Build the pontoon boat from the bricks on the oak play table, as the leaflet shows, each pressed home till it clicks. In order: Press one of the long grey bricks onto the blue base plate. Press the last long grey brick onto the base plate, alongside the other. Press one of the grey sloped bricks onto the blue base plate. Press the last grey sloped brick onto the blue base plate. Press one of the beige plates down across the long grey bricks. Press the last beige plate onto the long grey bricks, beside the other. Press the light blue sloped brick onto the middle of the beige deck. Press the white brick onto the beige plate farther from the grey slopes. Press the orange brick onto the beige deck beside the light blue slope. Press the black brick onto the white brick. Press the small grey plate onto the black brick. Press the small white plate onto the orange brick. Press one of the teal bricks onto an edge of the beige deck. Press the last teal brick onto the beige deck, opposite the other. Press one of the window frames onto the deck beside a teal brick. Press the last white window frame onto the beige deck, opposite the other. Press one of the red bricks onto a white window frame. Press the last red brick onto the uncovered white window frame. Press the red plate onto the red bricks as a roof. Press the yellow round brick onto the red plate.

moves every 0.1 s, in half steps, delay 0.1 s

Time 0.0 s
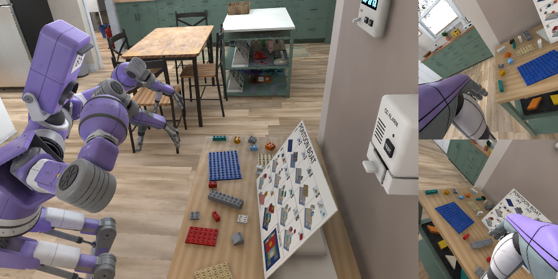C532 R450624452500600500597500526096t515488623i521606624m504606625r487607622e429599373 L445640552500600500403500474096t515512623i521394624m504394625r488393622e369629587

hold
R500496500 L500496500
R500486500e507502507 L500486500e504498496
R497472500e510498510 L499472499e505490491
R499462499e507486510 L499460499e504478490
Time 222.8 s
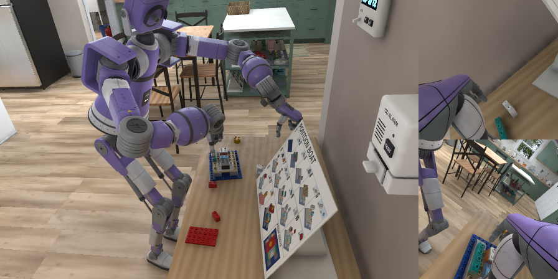C532 R493663503501600500513500599051t515502624i515591625m506544574r490540566e436603431 L572665515499600496405500532052t515499624i515407625m506457574r490460566e524597593

R505472439500536503500 L506542505
R505472439502536504500 L501520501
R506472435503534506500 L500506500500500500500
R506474429502534507500
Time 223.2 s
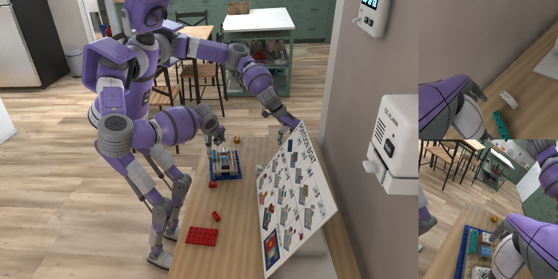C532 R494657490499600501539499592051t515502624i515591625m506544574r490540566e425597426 L574672516500600499406500534053t515500624i515407625m506457574r490460566e523600591

R508474426503534508500
R510474422505534507500
R510474419503534506500
R509476413502534504500
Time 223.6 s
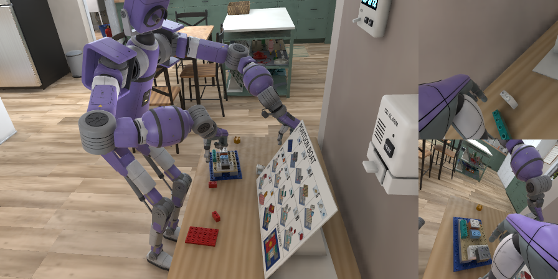C532 R495651472494600505564500577051t515502624i515591625m506544574r490540566e416593424 L574672516500600499406500534053t515500624i515407625m506457574r490460566e523600591

R511480415500532500500e467476494
R508486426500528500500
R506488443500522500500
R503494470
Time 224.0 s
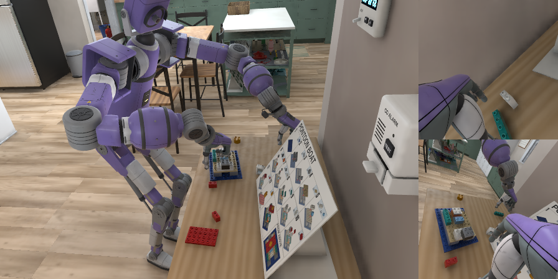C532 R497647457495600507577500564051t515502624i515591625m506544574r490540566e410589423 L574672516500600500406500534053t515500624i515407625m506457574r490460566e524600591

hold
R500500500
hold
L500502500
L500512500
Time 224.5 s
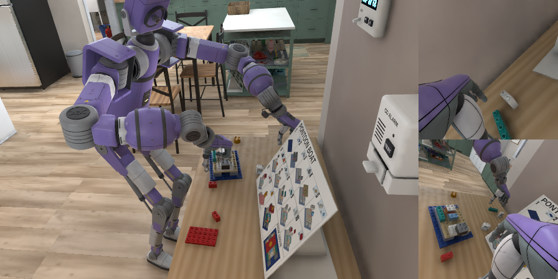C532 R497647455495600507579500562051t515502624i515591625m506544574r490540566e410589423 L574672516500600500406500534053t515500624i515407625m506457574r490460566e524600591

L499526499
L499538499
L499540499501502499500
L500534500
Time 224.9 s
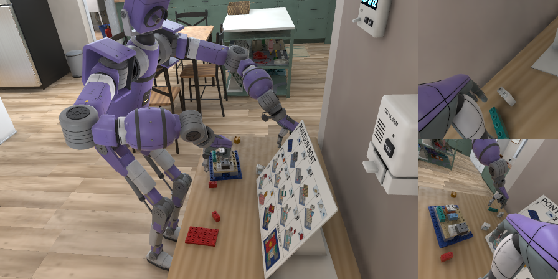C532 R497647455495600507579500562051t515502624i515591625m506544574r490540566e410589423 L574678516500600500406500534053t515500624i515407625m506457574r490460566e522604590

L500526500
L500514500
hold
L500500500
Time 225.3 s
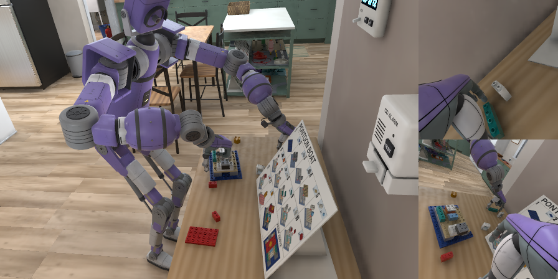C532 R497647455495600507579500562051t515502624i515591625m506544574r490540566e410589423 L574683516500600500406500535053t515500624i515407625m506457574r490460566e522606589

Lt500496500i501504500
Lt500494500i501506500
Lt500494500i500506500
Lt500494500i500506500
Lt500495500i500506500
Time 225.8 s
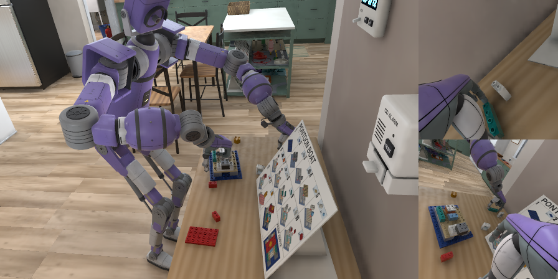C532 R497647455495600507579500562051t515502624i515591625m506544574r490540566e410589423 L574683516500600500406500535042t515493624i515414625m506457574r490460566e522606589

Lt500495500i500506500
Lt500497500i500504500
Lt501490500i501510500m500500498r500499498
Lt501483499i501516499m500500497r500500497
Lt501481499i501517499m500500497r500500497
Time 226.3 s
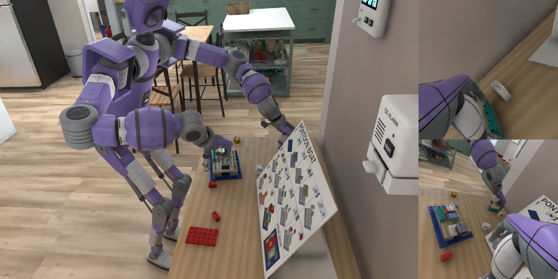C532 R497647455495600507579500562051t515502624i515591625m506544574r490540566e410589423 L574683516500600500406500535039t515491624i515417625m507456571r490460563e522606589

Lt501481498i501518498m500500497r500500497
Lm500500497r500500497
Lm500500497r500500497
Lm500500497r500499497
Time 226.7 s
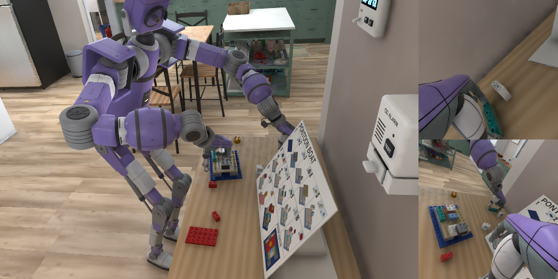C532 R497647455495600507579500562051t515502624i515591625m506544574r490540566e410589423 L574683516500600500406500535038t515490624i515417625m507456568r490460560e522606589

hold
L500498500m500500497r500499498
L500482500
L500460500e507474510
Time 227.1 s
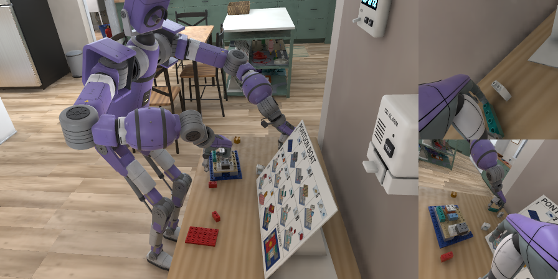C532 R497647455495600507579500562051t515502624i515591625m506544574r490540566e410589423 L574681516500600500406500535038t515490624i515417625m507456565r490459557e522605589

L497434500500502500500m500499498r500499499e512460519
L490420502500508500500e512454528
L472436501501520501500
L459460500500530500500
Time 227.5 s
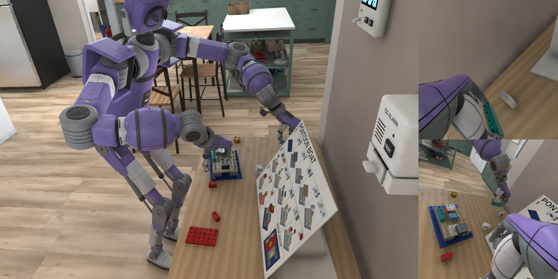C532 R497647455495600507579500562051t515502624i515591625m506544574r490540566e410589423 L571667516501600500409501541039t515490624i515417625m507455563r490458556e524597595

L452484502500536500500
L449492502501536501500
L446498499500536503500
L443500497499538501500
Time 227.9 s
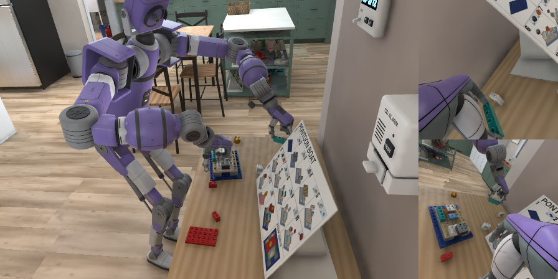C532 R497647455495600507579500562051t515502624i515591625m506544574r490540566e410589423 L560664516501600500423500563039t515490624i515417625m507455563r490458556e524595602

L440502494500538500500e498490520
L436504493501536501500e499490513
L432506489500536503500e499494510
L429508486499538501500e500498506
